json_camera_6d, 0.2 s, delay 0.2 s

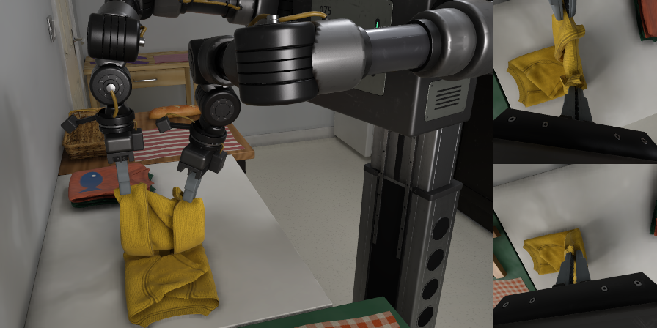R -240 44 911, 1 92 39, -28 -37 88, 7. L -114 61 928, -30 84 46, 28 -39 88, 3. Base. Camera 574, -2 -92 -40
{"right": {"position": [-0.240, 0.044, 0.911], "rotation": [-0.959, 0.123, -0.256, -0.284, -0.374, 0.883], "gripper": 0.007}, "left": {"position": [-0.114, 0.061, 0.928], "rotation": [-0.915, -0.387, 0.116, 0.276, -0.389, 0.879], "gripper": 0.003}, "base": [0.000, 0.000, 0.000]}

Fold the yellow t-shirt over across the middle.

{"right": {"position": [-0.248, 0.055, 0.944], "rotation": [-0.974, 0.103, -0.203, -0.228, -0.387, 0.894], "gripper": 0.006}, "left": {"position": [-0.119, 0.064, 0.945], "rotation": [-0.901, -0.405, 0.158, 0.324, -0.383, 0.865], "gripper": 0.000}, "base": [0.000, 0.000, 0.000]}
